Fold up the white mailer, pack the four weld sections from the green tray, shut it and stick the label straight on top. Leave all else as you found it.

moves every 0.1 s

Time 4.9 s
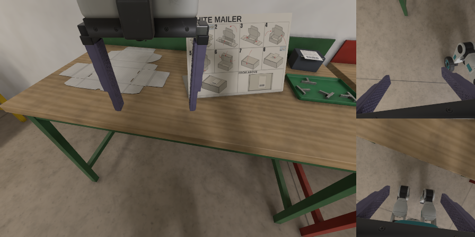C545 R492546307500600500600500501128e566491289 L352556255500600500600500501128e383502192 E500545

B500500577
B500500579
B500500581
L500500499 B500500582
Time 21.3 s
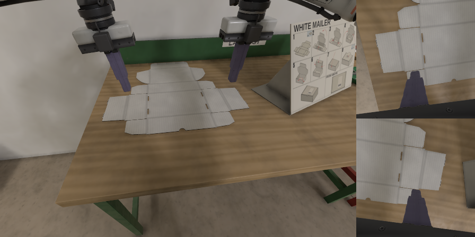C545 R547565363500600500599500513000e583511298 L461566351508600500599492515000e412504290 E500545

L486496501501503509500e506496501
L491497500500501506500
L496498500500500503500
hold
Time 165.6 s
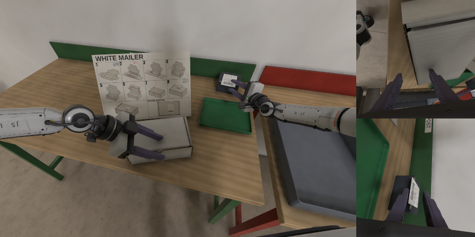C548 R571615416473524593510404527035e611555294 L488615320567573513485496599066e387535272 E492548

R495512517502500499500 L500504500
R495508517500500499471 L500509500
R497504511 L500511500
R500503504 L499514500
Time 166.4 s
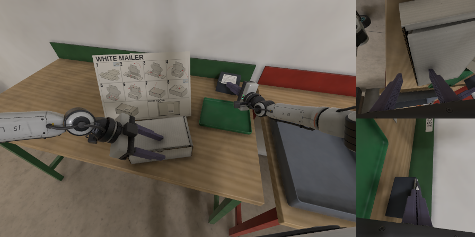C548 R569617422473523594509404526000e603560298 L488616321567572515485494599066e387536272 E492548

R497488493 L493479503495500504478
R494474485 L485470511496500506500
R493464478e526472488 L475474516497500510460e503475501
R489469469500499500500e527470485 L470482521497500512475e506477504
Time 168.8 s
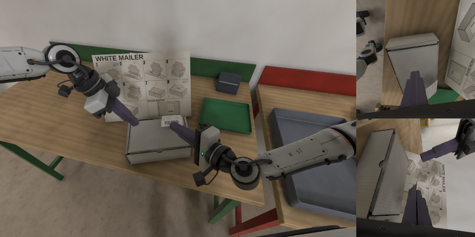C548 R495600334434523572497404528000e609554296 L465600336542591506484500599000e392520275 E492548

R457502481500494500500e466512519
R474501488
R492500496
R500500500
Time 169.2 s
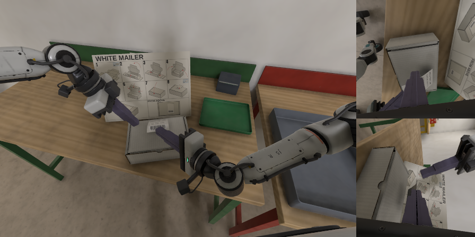C548 R485601330432523569496404528000e599558301 L465600336542591506484500599000e392520275 E492548

hold
hold
hold
R501499499
hold
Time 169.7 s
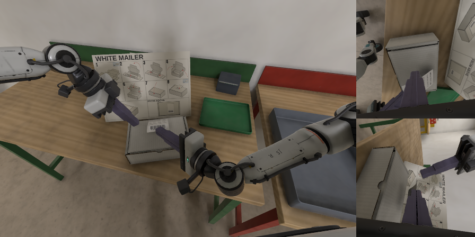C548 R485600330431523569496404528000e599557301 L465600336542591506484500599000e392520275 E492548

hold
hold
R498510500
R497519499 L502501501500501501500
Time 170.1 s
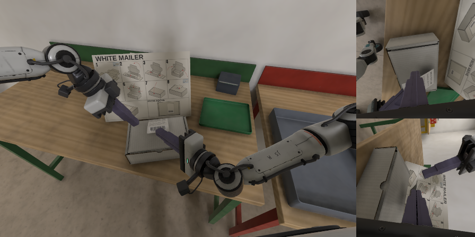C548 R485603330431523569496404528000e599558301 L466600336542591506485500599000e392520275 E492548

R498521497 L510505510499501507500
R500519495 L519509519499501513500
R501517496e496509498 L525513522498501515500
R501514496e496506499 L525517521498501515500
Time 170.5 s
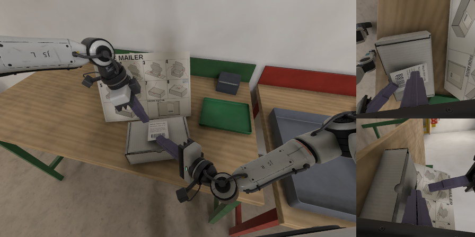C548 R485611328431523569496404528000e597564300 L474605344525597503486501599000e408519285 E492548

L524524517499500514500
R500502499 L524528513500500512500
L515523507500500507500
L504516502
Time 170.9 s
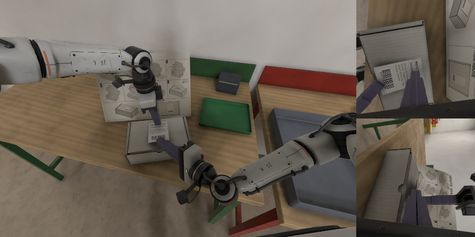C548 R485613327431523569496404528000e596565299 L482615349510599501486500599000e428523294 E492548

L499513501
L500512500
L500507500
hold
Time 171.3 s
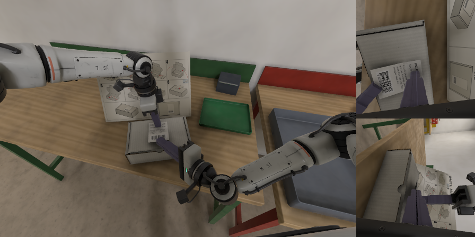C548 R485613328431523569496404528000e596565300 L482618349510599502486500599000e429525295 E492548

hold
R500500500500500500514
R500499500
hold
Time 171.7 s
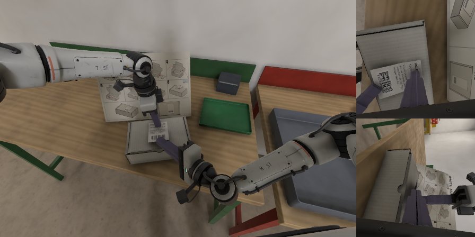C548 R485612328431523569496404527000e597565300 L482618349510599502486500599000e429525294 E492548

R502499499
R507497493
R514495486499500500504
R516493480
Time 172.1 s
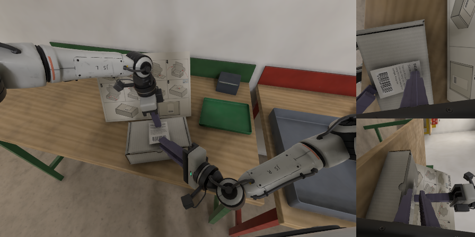C548 R489610324431523569496404528018e600564299 L482618349510599502486500599000e429525295 E492548

R517490483500500500516 L500505500
R519486482e518493491 L500499498
R521482480500500500516e520491489 L501492494
R522479479e522490486 L502491482
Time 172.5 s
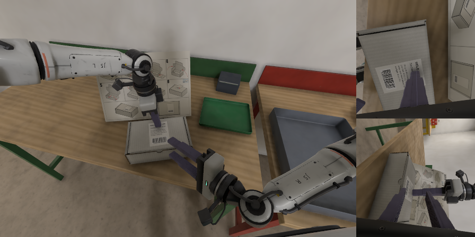C548 R498603314431524569495404528050e608561294 L482615346510599502486500599000e428524294 E492548

R520480479e523493482 L503495473
R512488488e515498486 L502504479
R503496497 L502509491
L501511497
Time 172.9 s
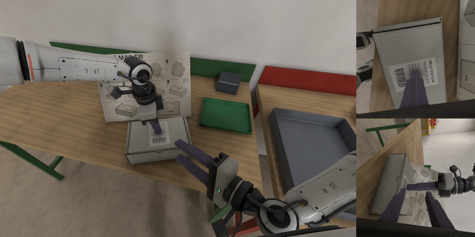C548 R502599310431524569495404528050e615559289 L483617339510599502486500599000e424520292 E492548

L500509499
L500510500
L500508499
L500501498
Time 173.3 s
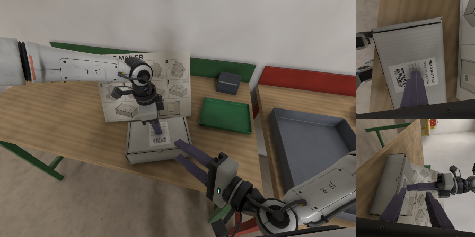C548 R502599310431523569496404528050e615559289 L483617339510599502486499599000e424521293 E492548

L501493493
L503491481e495486496
L503495473e494484495
L502504480
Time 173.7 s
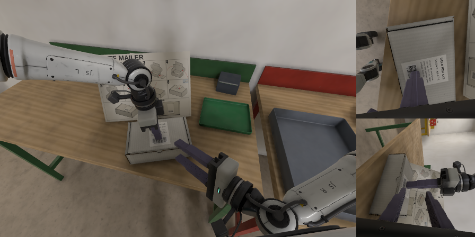C548 R502599310431523569496404528050e615559289 L484615331510599502486499599000e422516291 E492548

L502509491
L501511497
L500509499
L500510499
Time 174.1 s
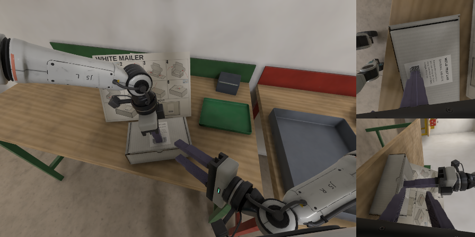C548 R502599310431523569496404528050e615560289 L485617330511599502486499599000e422516291 E492548

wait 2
L500510499
L500507499
L498492500
L495475501500501498516
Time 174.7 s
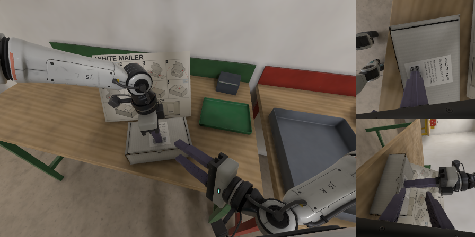C548 R502599310431523569496404528050e615559289 L484616329510599501486500599000e421515290 E492548

L486466504501500493500
L476469505501500489533
L470476506501500487500
L468479506501500486531
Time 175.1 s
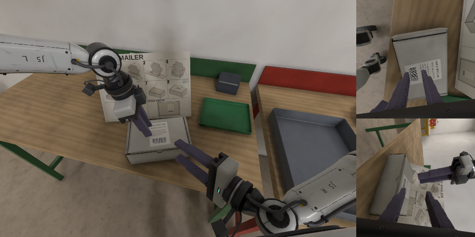C548 R502599310431523569496404528050e615559289 L475602332524597504486500599033e405513282 E492548

L467480506502500486500
L469483505502500487500
L481490503501500492500
L494497501
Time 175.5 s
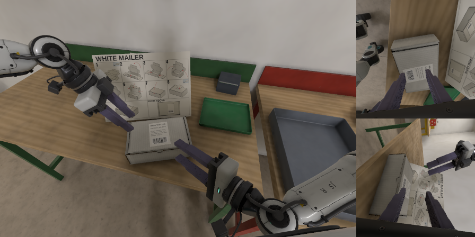C548 R502599310431523569495404528050e615559289 L463595334542591507486499599050e390519271 E492548

hold
hold
hold
hold
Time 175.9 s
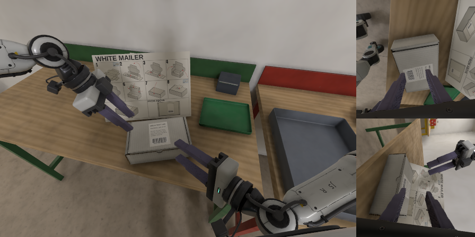C548 R502599310431523569496404528050e615559289 L463595333542591506486499599050e389519271 E492548

hold
hold
hold
hold
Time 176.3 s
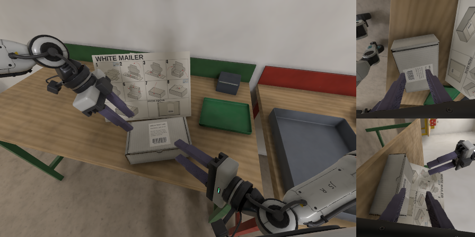C548 R502599310431523569496404528050e615559289 L462595334541591506486499599050e389519271 E492548

hold
hold
hold
hold
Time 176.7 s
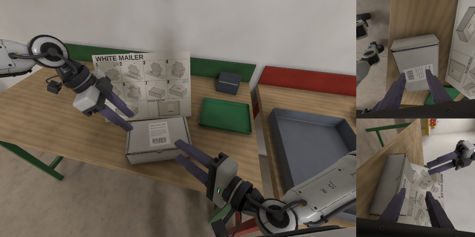C548 R502599310431523569496404528050e615559289 L462595334541591506486499599050e389519271 E492548

done
